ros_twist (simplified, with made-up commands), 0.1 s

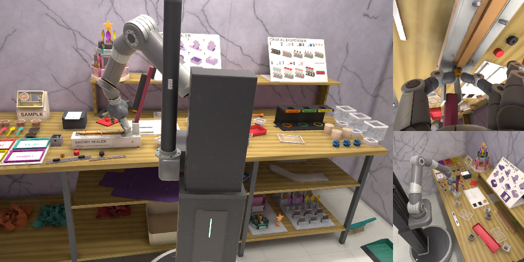R 469 384 89, 28 -20 -94, 86 49 15, 10, tips 0 -18 158, 30 112 168, 0 15 160, -30 110 168. Base. Camera -1008 149 739, 91 -8 -40, -6 -100 7

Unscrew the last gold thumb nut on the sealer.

twist: {linear: {x: -0.007, y: 0.001, z: 0.001}, angular: {x: 0.00, y: 0.00, z: 1.63}}
gripper: {position: 0.000}
thumb: {thumb_x: 0.000, thumb_y: 0.000, thumb_z: 0.000}
index: {index_x: 0.000, index_y: -0.020, index_z: 0.016}
middle: {middle_x: 0.000, middle_y: 0.000, middle_z: 0.000}
ring: {ring_x: 0.000, ring_y: -0.025, ring_z: 0.017}
cmd_vel: {linear: {x: 0.000, y: 0.000}, angular: {z: 0.00}}
